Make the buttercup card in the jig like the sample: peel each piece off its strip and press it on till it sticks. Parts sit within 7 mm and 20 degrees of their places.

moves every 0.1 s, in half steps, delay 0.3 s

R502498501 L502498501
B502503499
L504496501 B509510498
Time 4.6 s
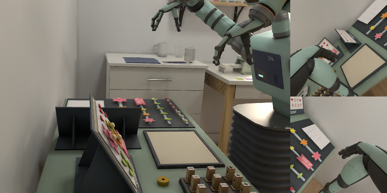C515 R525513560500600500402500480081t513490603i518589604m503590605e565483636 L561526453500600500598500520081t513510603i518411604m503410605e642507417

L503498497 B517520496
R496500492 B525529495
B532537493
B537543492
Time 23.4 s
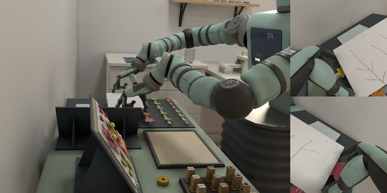C515 R493577545504594467401499487056t513493603i513587604m505537562e560523620 L500576494494594534599501514058t513507603i513409603m505463562e554543413

R575496424i501494501 L575498430
R562498411i501495501 L560498417i500501500e556486419
R550498404 L548498409e562474414
R540496400t502501500i501496501 L539498405t503499500e571464413
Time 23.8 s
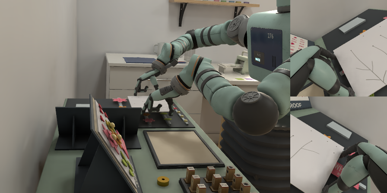C515 R510576536504594467401499487053t514493603i513581605m505537562e563525622 L517576485494594534599501514057t514506603i513410604m505463562e561546403

R533496397 L534500401e577454416
R528496395 L527498400e582444422
R524496394 L523498399e585434431
R521496395 L518498398e586424442
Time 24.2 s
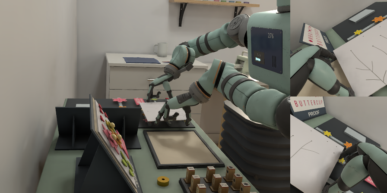C515 R519577516504594467401500487052t514493603i513578606m505537562e554539610 L527576465495594534599501513056t514505603i513411603m505463562e575541385

R518496395 L517496399e584418453
R516496398t503500500i502498501 L515496402i502501500e575418467
R513498404 L514498407t503500500e565422479
R512504421t502500500i502499501 L509506424e547440488
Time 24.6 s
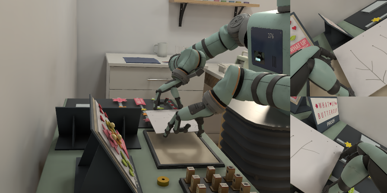C515 R524577493505594467401500487051t514494602i513578606m505537562e544550588 L531576443495594534599500513056t514505603i512411603m505463562e594527369

R509512442t504500500 L507514446
R506518468t502500500i501500500 L505518470i502503501
R503520487t504500500 L503518490i501505502
R503514497t502501500i501501499 L503512503i501506502
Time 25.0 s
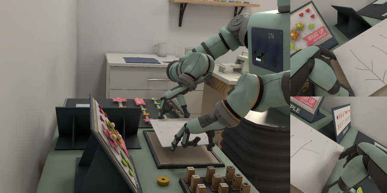C515 R526578475505594467401500487052t515493602i513578607m505537562e540555566 L534578424495594534599500513055t514505603i513412603m505463562e608511364

Rt503501500i501502499 Lt502500500i501507502
Rt502501500 Li501507502
Rt503500500 Li501506502
Rt502500500 L502498504i501505501
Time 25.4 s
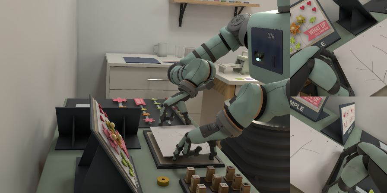C515 R527582472504594467401500486052t515493602i513579606m505537562e541557563 L534582421495594534599500514054t514505603i513415604m505463562e610510364

R500498500
R498500499t503500501i501499501 L499500504
R499502502500496500500 L499502502500502500500i502502501
R499500504500492500500t503500500 L500500500500508500500t503500500i502502501
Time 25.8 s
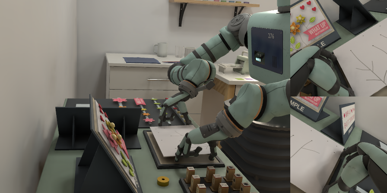C515 R527582472504594467401500486052t515494602i513580605m505537562e541557563 L534582421495594534599500514051t514506603i513421606m505463562e610511364

R499496507500488500500i501499500 L501498498500512500500t504500500
R499496507500486500500 L503496497500514500500t499502501i501501500
R501496508500488500500t498498501 L504496495500512500500t497503501i501500500
R501498508t497497501e494488513 L502496494i501499500
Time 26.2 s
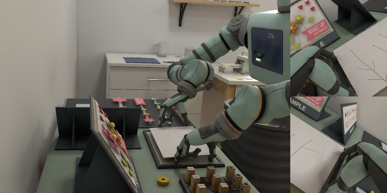C515 R526582472506594467402500482052t517493603i513579606m505537562e541556564 L534582420496594534599500510051t516506603i513422606m505463562e610511364

R499498510t497497501 L502496494t498503500i501498500
R499496510500504500500t497498500i499506499 L504496495499498502500i499492498
R502494507500508500500i499508498 L503496497500492500500i498490498
R500492506500510500500i498509497 L503492500500488500500i498491498
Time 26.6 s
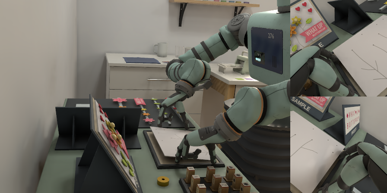C515 R526582474508594467403500476054t515491603i514579606m505537562e539554567 L534582419499594534600500503054t514509604i514422606m505463562e610508364

R502490501499512502500i499506498 L502488504500488500500
R503486500499512502500 L502486504499490502500
R503486500500508500500 L502488504499492502500
L503492503
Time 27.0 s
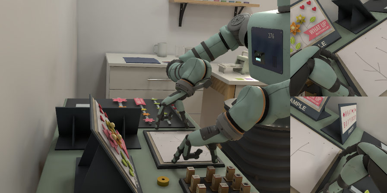C515 R526581475506594466402500483060t513489603i513588604m505537562e540555567 L534581418496594534599500511061t513511603i513411604m505463562e611508364

hold
hold
hold
hold
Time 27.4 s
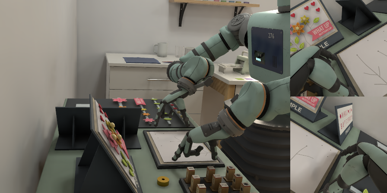C515 R526580474505594466401500486061t513489603i513589603m505537562e540555565 L534580418494594534599501514060t513511603i513412604m505463562e612508364

R502498504 L502496504
R502500504 L500496506
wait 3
R504496480 L498500524501500498500
R507498461 L497502544500502497500
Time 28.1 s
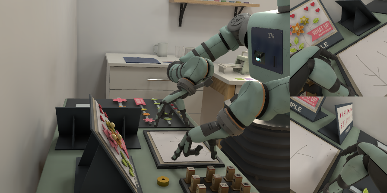C515 R526580475505594466401500486061t513489603i513589603m505537562e540555566 L534580419494594534599501514060t513511603i513412604m505463562e611508364

R504504467 L497506537
R504508483 L499508523500500500500
R504508493 L501508511
R503508500 L503508505
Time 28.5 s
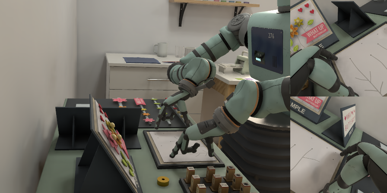C515 R527581469505594467401500486061t513489603i513589603m505537562e540556561 L533581424496594534599500513060t513511603i513412604m505463562e609512364

hold
hold
Lt499500500
Li500499500
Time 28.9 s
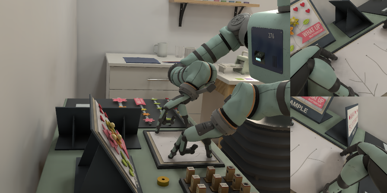C515 R527583467505594466401500486061t513489603i513590603m505537562e541557559 L533583426496594534599500514061t513511603i513412604m505463562e607516365

R502498501t499503501i499493502 L502500501t499493502i500503501
R502486504500498500500t499508501i499486495e492490501 L500486503t499490499i499508500
R499472510502496501500t500511498i500482489e486484507 L501472508500504500500t499489497i499511497
R496468533502484504500t500511494i501486487e483474538 L498468527497518503500t500490492i500511492
R493472557503470505500t500512488i501490492 L494472545493530505500t500489488i500511487
